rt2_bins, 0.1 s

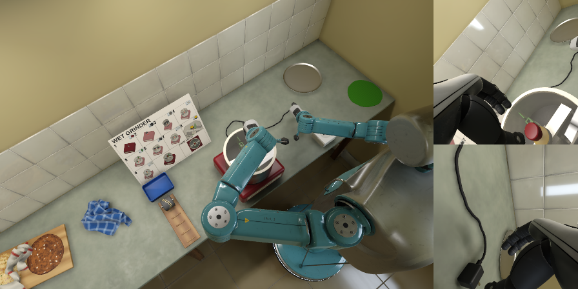R 501 -200 95, -1 -64 -77, 100 -2 1, 60, tips 15 9 124, 21 84 125, 4 85 125. L 448 179 342, 2 1 -100, -94 35 -2, 44, tips 15 -17 124, 21 -76 125, 4 -76 125. Base. Camera 89 522 1289, 40 -21 -89, -57 -82 -7

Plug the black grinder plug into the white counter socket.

0 127 123 119 128 129 130 96 128 128 128 128 128 128 128 128 128 128 128 128 128 128 128 139 128 128 128 128 128 128 128 128 128 128 128 128
